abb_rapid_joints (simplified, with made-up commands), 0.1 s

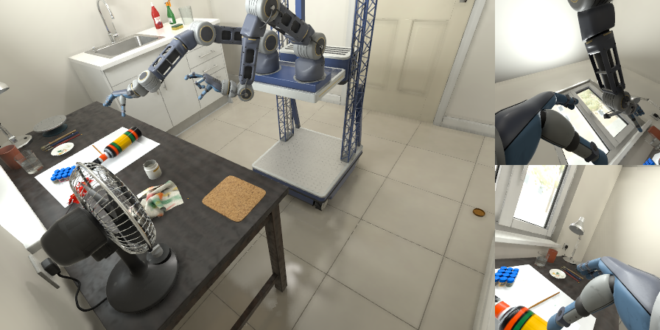R joints 15 63 3 55 83 -33 -39, 969 -417 958, 61 -22 -76, 22 -88 43, 81, tips 13 -10 103, 18 89 104, 3 90 105, -11 90 102. L joints -6 45 8 120 -33 -95 4, 732 -106 1014, 68 -67 -29, -21 19 -96, 81, tips 13 10 103, 20 -89 104, 5 -90 106, -8 -34 56. Torso joints 498. Camera 1367 811 1457, -53 -56 -64, -64 76 -14
T_ROB_R: MoveAbsJ [15.0,63.2,2.5,54.7,82.7,-33.4,-38.6], v10, fine, tool0;
T_ROB_R: g_MoveTo 80.6;
T_ROB_R: Set_thumb [12.5,-10.4,103.3];
T_ROB_R: Set_index [17.7,89.0,104.3];
T_ROB_R: Set_middle [3.3,89.6,105.3];
T_ROB_R: Set_ring [-10.5,89.9,102.2];
T_ROB_L: MoveAbsJ [-5.7,45.2,8.0,120.3,-33.0,-95.1,3.8], v10, fine, tool0;
T_ROB_L: g_MoveTo 80.6;
T_ROB_L: Set_thumb [12.6,10.4,103.3];
T_ROB_L: Set_index [20.2,-89.5,104.2];
T_ROB_L: Set_middle [5.2,-90.0,105.6];
T_ROB_L: Set_ring [-8.3,-33.8,55.5];
Set_torso [497.8];

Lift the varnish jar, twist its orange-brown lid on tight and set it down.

T_ROB_R: MoveAbsJ [14.8,63.4,2.0,54.4,82.1,-34.0,-37.9], v40, fine, tool0;
T_ROB_L: MoveAbsJ [-5.7,45.9,8.2,119.7,-33.3,-96.4,3.3], v30, fine, tool0;
T_ROB_L: Set_thumb [12.6,10.6,103.9];
T_ROB_L: Set_index [19.8,-89.9,103.5];
T_ROB_L: Set_middle [4.4,-90.6,105.8];
T_ROB_L: Set_ring [-8.3,-33.8,55.6];
